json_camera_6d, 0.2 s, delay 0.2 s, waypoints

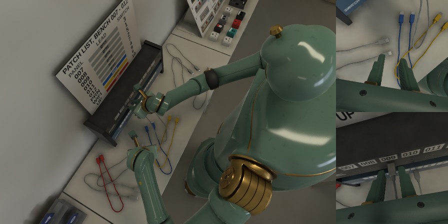R -157 -31 903, -62 -1 79, 46 -81 36, 25. L -102 159 852, -7 1 100, 98 -18 7, 27. Base. Camera 998, -2 -41 -91
{"right": {"position": [-0.157, -0.031, 0.903], "rotation": [-0.633, -0.586, -0.506, 0.465, -0.811, 0.357], "gripper": 0.025}, "left": {"position": [-0.102, 0.159, 0.852], "rotation": [-0.182, -0.983, -0.004, 0.981, -0.182, 0.068], "gripper": 0.027}, "base": [0.000, 0.000, 0.000]}

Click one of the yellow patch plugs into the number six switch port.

{"right": {"position": [-0.124, -0.049, 0.894], "rotation": [-0.635, -0.586, -0.503, 0.468, -0.810, 0.353], "gripper": 0.032}, "left": {"position": [-0.075, 0.121, 0.878], "rotation": [-0.131, -0.987, -0.091, 0.990, -0.135, 0.045], "gripper": 0.027}, "base": [0.000, 0.000, 0.000]}
